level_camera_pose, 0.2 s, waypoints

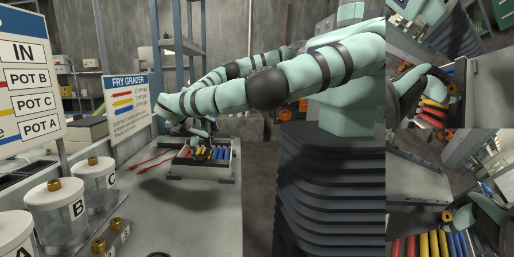R 56 269 853, 0 100 0, 84 0 55, 25, tips 13 19 105, 18 57 106, 3 56 106. L 17 271 649, 0 100 0, -89 0 -46, 24, tips 13 -19 105, 17 -56 106, 3 -55 106. Base. Camera 1229, -1 26 97, 100 4 0
R514567463500600500584500555025t500500500i500500500m500500500 L504568412500600500411500454024t500500500i500500500m500500500 B500500500

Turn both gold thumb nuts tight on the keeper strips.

R514567463500600500597500524009t500510498i500495498m500500499 L504568412500600500401500484009t499495499i500502500
